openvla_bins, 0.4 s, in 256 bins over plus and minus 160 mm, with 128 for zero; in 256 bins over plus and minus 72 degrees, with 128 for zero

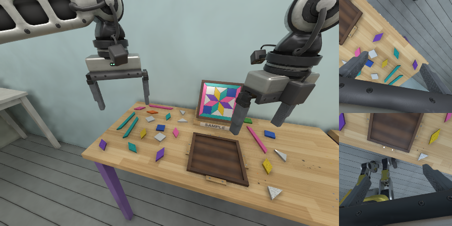R 205 27 288, 0 83 55, 97 -13 20, 110. L -125 -30 345, 0 83 55, -97 13 -20, 110. Base. Head -14 34. Camera 1316, 0 -83 -55

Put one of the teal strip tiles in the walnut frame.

128 128 128 128 128 128 255 129 128 128 128 128 128 255 193 121 106 128 128
